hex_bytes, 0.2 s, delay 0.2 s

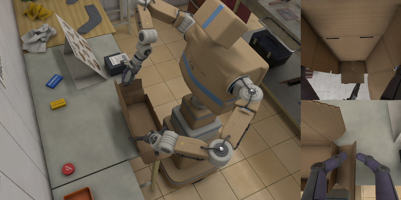R -95 1052 905, -43 86 -25, -35 10 93, 19, tips 0 -16 146, 0 19 146. L 37 1136 640, -22 73 64, -94 2 -34, 126, tips 0 97 130, 0 -96 132. Base. Camera 1189, 4 80 60, 100 -5 0

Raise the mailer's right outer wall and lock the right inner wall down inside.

80195781499C7F58ECDE08008008008007D68027FA800804800800800000800800800800800800800800800
